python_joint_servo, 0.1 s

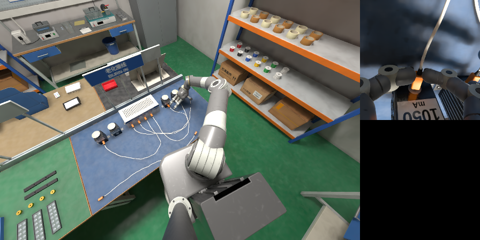R joints 46 89 49 61 -59 58 -135, 712 -166 826, 10 31 -94, -39 89 25, 8, tips 0 -18 158, 30 95 176, 0 13 160, -30 94 176. Torso joints 931. Base. Camera 0 130 1784, 46 -20 -86, -39 -92 0
arm.servo_j([0.802, 1.558, 0.857, 1.059, -1.029, 1.017, -2.351])
arm.gripper.move(0.008)
arm.move_thumb(0.000, -0.018, 0.158)
arm.move_index(0.030, 0.095, 0.176)
arm.move_middle(0.000, 0.013, 0.160)
arm.move_ring(-0.030, 0.094, 0.176)
torso.move(0.931)
base.move(0.000, 0.000, 0.000)

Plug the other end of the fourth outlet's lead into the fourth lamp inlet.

arm.servo_j([0.777, 1.569, 0.862, 1.020, -1.025, 1.031, -2.364])
arm.gripper.move(0.000)
arm.move_thumb(0.000, -0.004, 0.150)
arm.move_index(0.030, 0.095, 0.175)
arm.move_middle(0.000, -0.010, 0.145)
arm.move_ring(-0.030, 0.094, 0.177)
base.move(0.000, 0.000, 0.001)
